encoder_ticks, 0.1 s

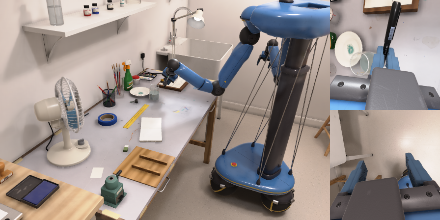R joints 34 -9 139 0 -105 22, 364 -410 861, 36 -24 -90, -80 -57 -16, 80. L joints 53 18 106 42 -110 -103, 465 497 891, 57 -29 -77, -80 -41 -44, 9. Torso joints 584. Base. Camera -941 1589 1660, 70 -53 -48, -60 -80 2
2440,1950,3631,2049,856,2299,80,2653,2254,3257,2526,797,875,9,584,0,0,2048

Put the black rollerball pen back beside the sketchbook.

2440,1949,3632,2049,856,2299,80,2705,2245,3243,2505,812,769,0,584,0,0,2048
